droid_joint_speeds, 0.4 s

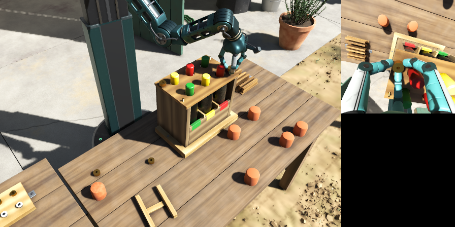R joints -31 36 89 32 -97 137, 487 308 293, 1 0 -100, -8 -100 0, 25, tips 0 -21 151, 19 11 152, -17 10 152. Torso joints 744. Base. Camera 1212 -408 1037, -60 35 -72, 51 86 0

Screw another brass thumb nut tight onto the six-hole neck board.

[0.02, 0.06, -0.11, 0.14, -0.12, -0.27, 0.95, 0.000, 0.020, -0.009, -0.030, -0.017, -0.015, 0.031, -0.017, -0.015, 0.000, 0.000, 0.000, 0.000]
